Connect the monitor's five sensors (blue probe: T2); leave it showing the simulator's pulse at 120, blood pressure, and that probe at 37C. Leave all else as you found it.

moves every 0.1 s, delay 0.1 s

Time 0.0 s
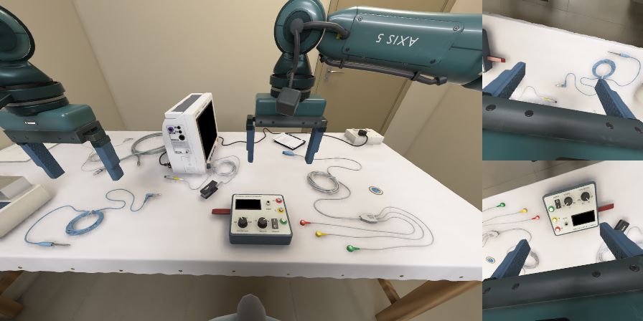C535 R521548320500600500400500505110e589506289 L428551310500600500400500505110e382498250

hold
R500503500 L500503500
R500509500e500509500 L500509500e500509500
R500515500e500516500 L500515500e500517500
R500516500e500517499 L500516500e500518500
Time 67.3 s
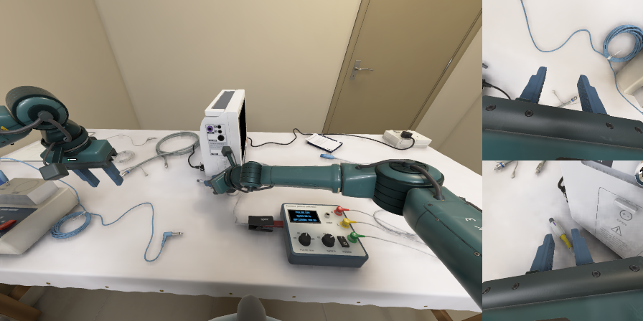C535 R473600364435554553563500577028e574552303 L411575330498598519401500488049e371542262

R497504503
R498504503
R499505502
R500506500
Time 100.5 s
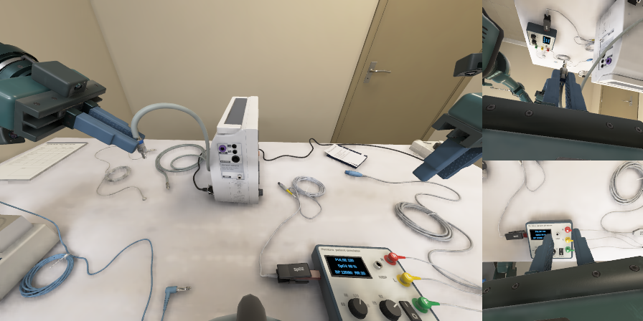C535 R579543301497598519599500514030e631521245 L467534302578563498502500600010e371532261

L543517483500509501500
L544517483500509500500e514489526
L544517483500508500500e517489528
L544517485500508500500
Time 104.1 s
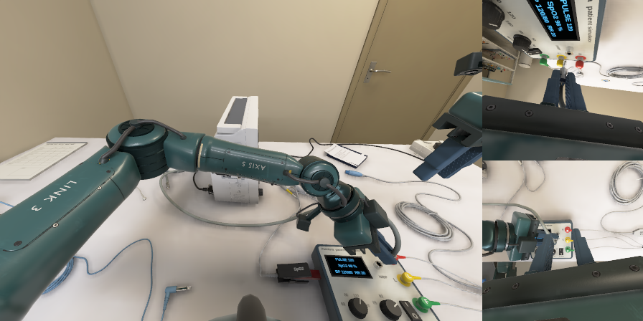C535 R579543301497598519599500514030e631521245 L570583289569565467542500591010e459537310

L501503500
L500505500
L500508500
L500506500
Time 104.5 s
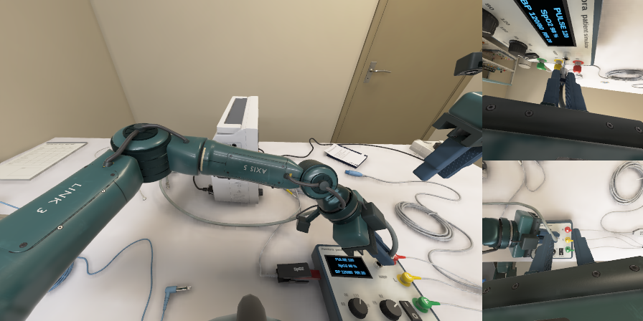C535 R579543301497598519599500514030e631521245 L570585289569565467542500591010e460538310

hold
hold
hold
L500505500
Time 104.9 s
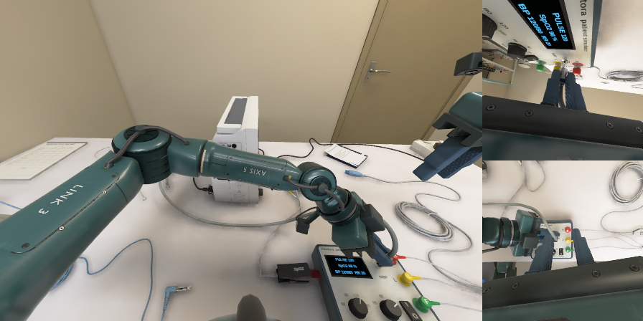C535 R579543301497598519599500514030e631521245 L571586289569565468542500591010e460538310

L500508500
L500509500
L500511500
L500512500
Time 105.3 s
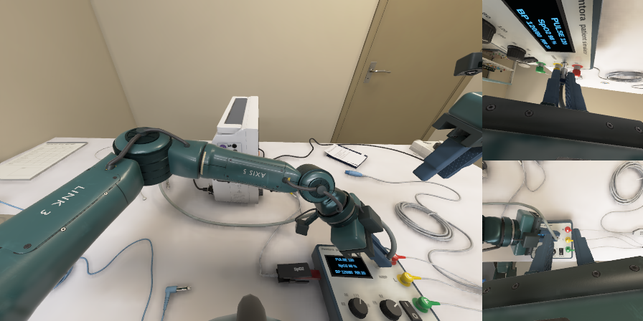C535 R579543301497598519599500514030e631521245 L571587289570564467542500591010e460540310

L500514500
hold
hold
L500513500
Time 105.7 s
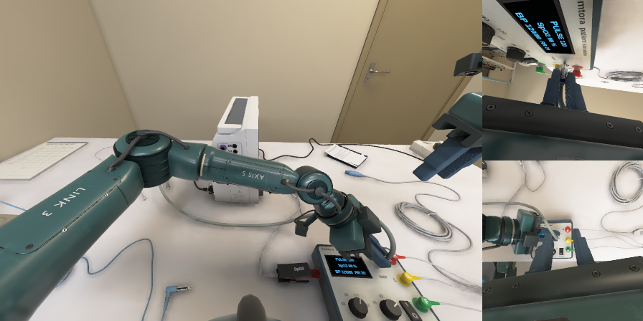C535 R579543301497598519599500514030e631521245 L571587290571563467542500591010e459541310

hold
L500514500
L500516500
L500518500
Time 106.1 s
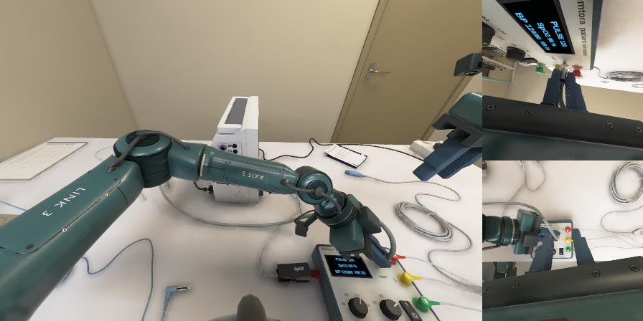C535 R579543301497598519599500514030e631521245 L571587290571562467542500591010e459541310

L499518500
L499518500
hold
hold
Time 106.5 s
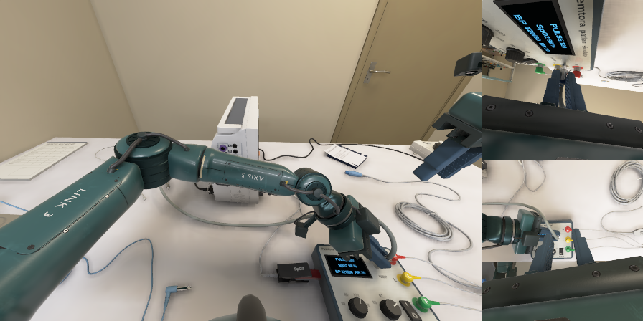C535 R579543301497598519599500514030e631521245 L571588290571562467542500591010e459542311

L499520500
L499522500
L499522500
hold
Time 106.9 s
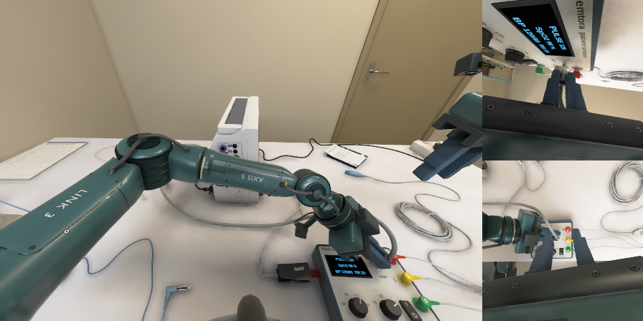C535 R579542301497598519599500514030e631521245 L571588290572561467542499591010e459542311

hold
hold
hold
L499512500501500503500
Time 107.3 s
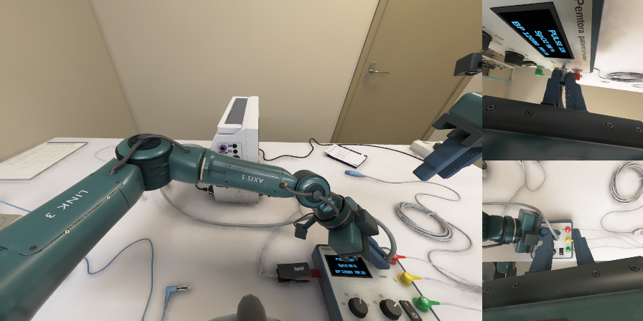C535 R579543301497598519599500514030e631521245 L571589290572562467542500591010e459543311

L499505500500500501500
L500501500500500501500
L500498500500500500510
L500497500500500500509
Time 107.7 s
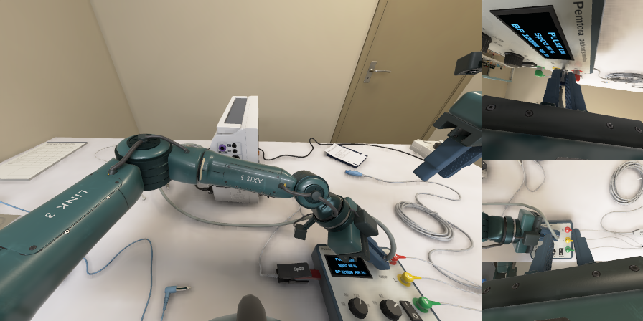C535 R579542301497598519599500514030e631521245 L571589289572561467542500591016e458542310

hold
hold
L500499500
L501492500
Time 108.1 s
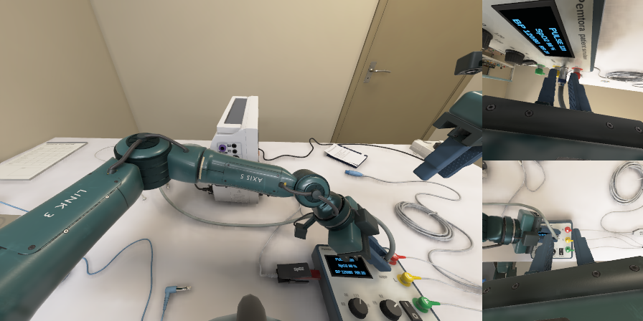C535 R579542301497598519599500514030e631521245 L571588289572561467542500591019e458542310

L501485499
L501482499
L501484499
L501491500
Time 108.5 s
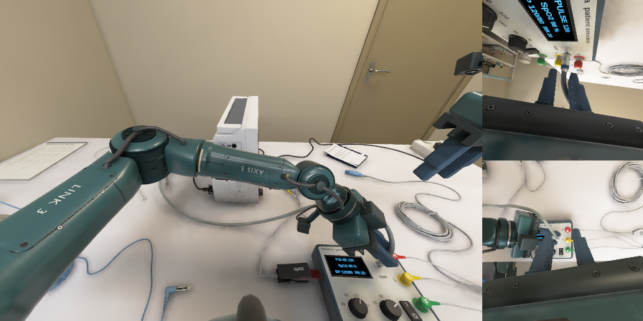C535 R579543301497598519599500514030e631521245 L571581289572561467542500591019e459538310

hold
hold
L500500500500500499480
hold
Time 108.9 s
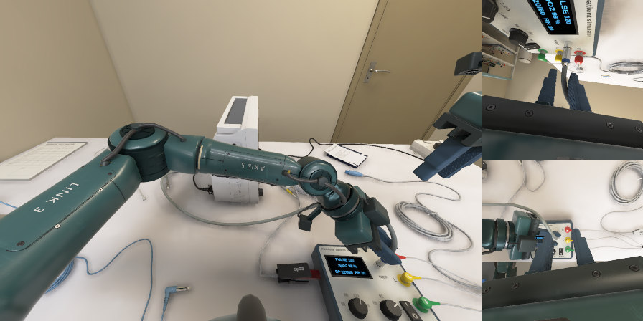C535 R579543301497598519599500514030e631521245 L571581289572561467542499591015e459537310

L500500500500500500500
hold
hold
hold
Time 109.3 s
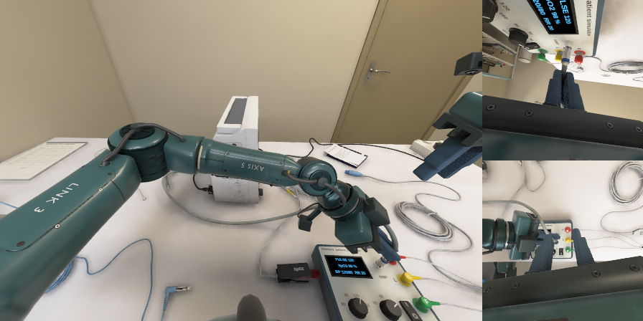C535 R579543301497598519599500514030e631521245 L571581289572561467542500591006e459537310

hold
L500501500
L500502500
hold
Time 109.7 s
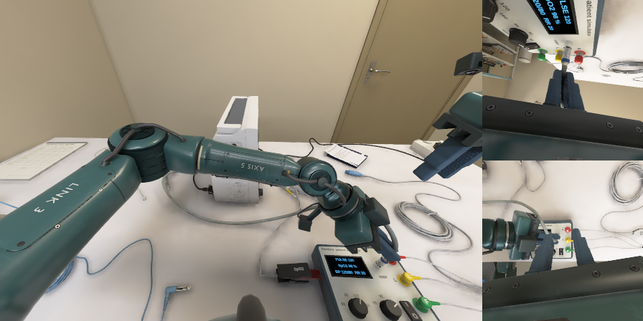C535 R579543301497598519599500514030e631521245 L571581289572561467542500591006e459538310

hold
L500505500
L500508500
L500511500
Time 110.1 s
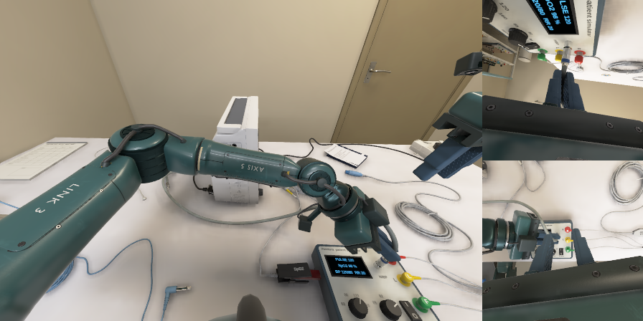C535 R579543301497598519599500514030e631521245 L572581289573560467542499591006e459538310

L499514500
L499517500
L499520500
L498520500
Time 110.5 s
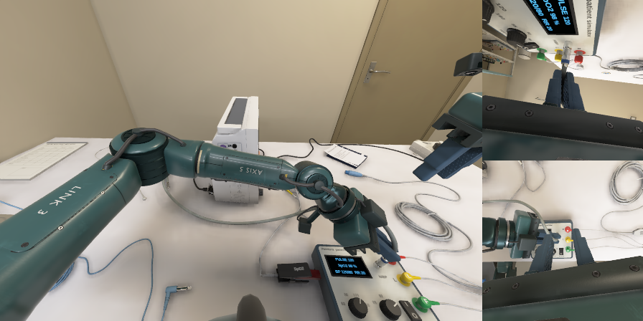C535 R579543301497598519599500514030e631521245 L572581289575557467541498591006e458540311

hold
hold
hold
hold
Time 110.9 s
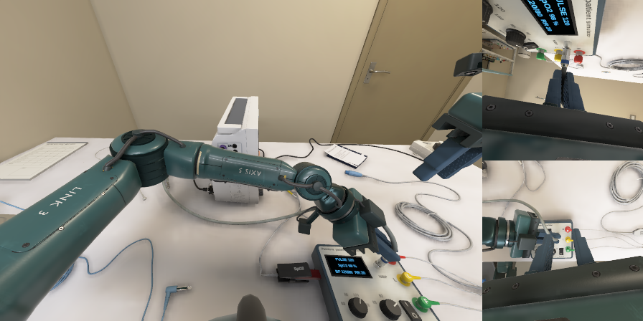C535 R579543301497598519599500514030e631521245 L572581289575557467541498591006e458541311

hold
hold
L498521499
L498523499
